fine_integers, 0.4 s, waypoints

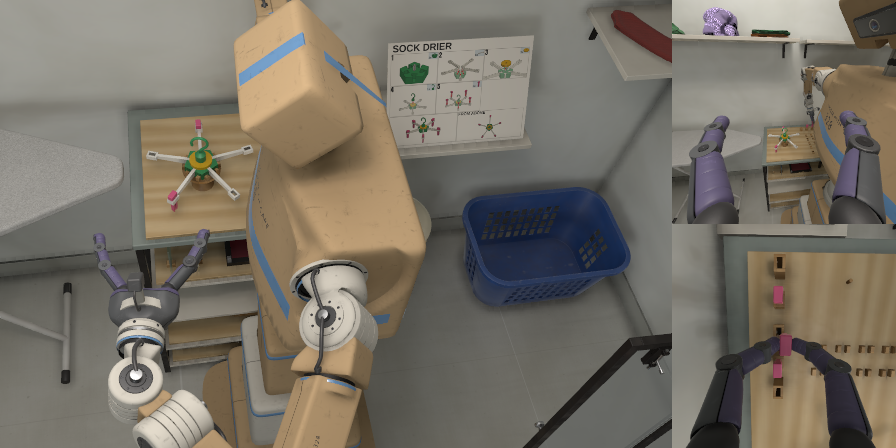R -116 -649 123, -31 -1 -95, 2 100 -1, 8, tips 0 -11 146, 0 14 146. L 275 126 672, -12 -99 -7, -99 12 6, 126, tips 0 75 146, 0 -74 147. Base. Camera 203 727 1567, -18 -54 -82, -98 19 9
-11611,-64878,12275,-363,-28277,146,847,0,-1107,14552,0,1399,14592,27496,12576,67168,11997,-12756,10469,12610,0,7456,14601,0,-7410,14652,0,0,0

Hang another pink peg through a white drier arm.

-2659,-53963,15064,-5165,-27822,-749,0,0,63,14056,0,-415,13764,27523,12625,67158,11989,-12759,10477,12610,0,7458,14600,0,-7410,14652,0,2,-1
